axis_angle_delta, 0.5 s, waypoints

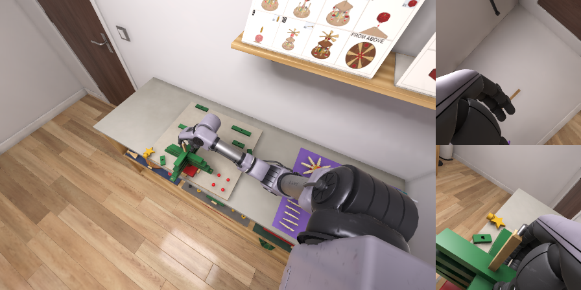R 539 -367 175, 1 14 -99, 100 5 2, 20, tips 15 29 124, 22 64 125, 5 63 125, -12 43 56, -28 41 51. L 478 295 345, 69 8 -72, -73 12 -68, 42, tips 15 -18 124, 23 -76 125, 5 -75 125, -13 -76 122, -34 -76 109. Base. Head -60 58. Camera 194 -60 894, 27 -46 -84, -87 -50 0

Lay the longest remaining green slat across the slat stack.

right position: 0.0 0.0 0.0; gripper: 2.2; thumb: 0.0 -0.1 0.0; index: 0.0 0.1 0.0; middle: 0.0 0.1 0.0; ring: 0.0 0.0 0.0; little: 0.0 0.0 0.0
left position: 0.0 0.0 0.0; gripper: 4.2; thumb: 0.0 0.0 0.0; index: 0.0 0.0 0.0; middle: 0.0 0.1 0.0; ring: 0.0 0.0 0.0; little: 0.0 0.0 0.0
base: 0.0 0.0 0.0
